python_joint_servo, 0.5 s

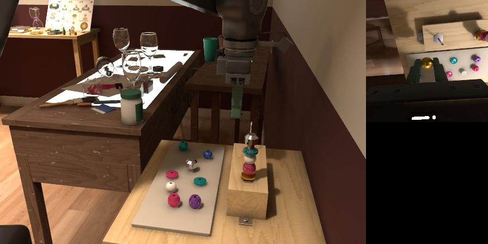R joints -37 44 63 0 73 50, 574 304 942, 0 0 -100, -23 -97 0, 25. Torso joints 398. Camera 434 -389 1204, 3 92 -38, 100 -3 0
arm.servo_j([-0.643, 0.770, 1.104, 0.002, 1.267, 0.870])
arm.gripper.move(0.025)
torso.move(0.398)

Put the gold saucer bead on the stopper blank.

arm.servo_j([-0.565, 0.769, 1.084, -0.002, 1.290, 0.793])
arm.gripper.move(0.010)
